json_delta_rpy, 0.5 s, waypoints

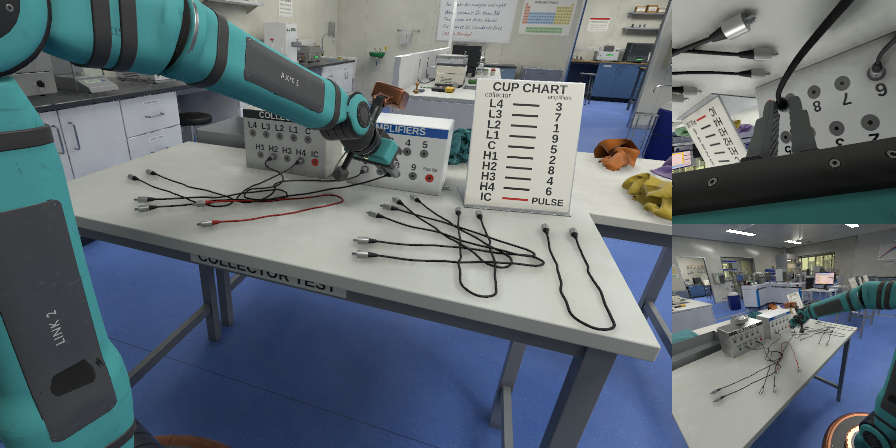R 705 -245 82, 70 -32 -64, 42 91 0, 13. Camera -182 -386 364, 86 26 -43, 30 -95 3

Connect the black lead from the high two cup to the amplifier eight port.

{"arm": {"position": {"x": 36.8, "y": 0.0, "z": -18.2}, "rotation": {"roll": -0.8, "pitch": -2.0, "yaw": 16.1}, "grip": 0.00}}
